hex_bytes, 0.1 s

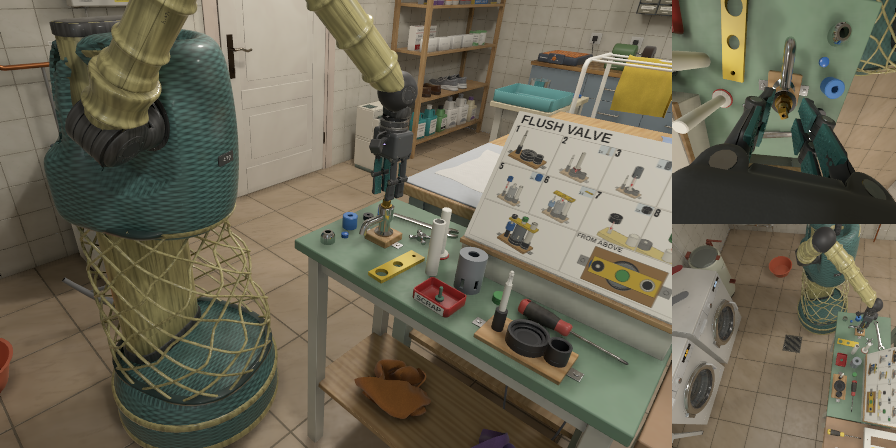R 141 444 989, 0 100 0, -59 0 81, 34. Camera 587, 2 48 88, 100 -3 0

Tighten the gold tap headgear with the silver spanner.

7878087AD8017FD712B34
